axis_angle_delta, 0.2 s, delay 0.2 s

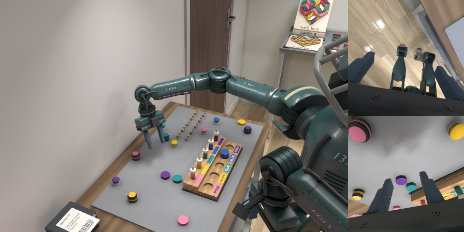R 491 -466 102, -13 35 -93, -93 -36 -1, 50. L 376 153 287, 0 0 -100, 0 -100 0, 110. Base. Camera 678 528 913, -21 -80 -56, -96 27 -3

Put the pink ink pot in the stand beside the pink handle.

right position: 5.1 -2.5 -1.7; rotation: -0.76 -0.35 0.54 16.6
left position: 0.0 0.0 0.0
base: 0.0 0.0 0.0
